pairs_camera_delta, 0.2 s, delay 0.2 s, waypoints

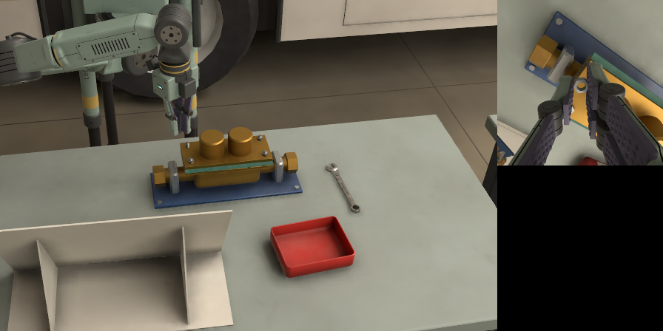R -155 -88 1589, -3 76 65, 70 -45 55, 12. Base. Camera 1130, 3 -76 -65

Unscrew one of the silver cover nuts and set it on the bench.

position x=-57 y=-10 z=-24 rotation rx=-1.0 ry=+31.6 rz=+27.2 grip=-8 | base forward=+0 left=+0 turn_left=+0.0
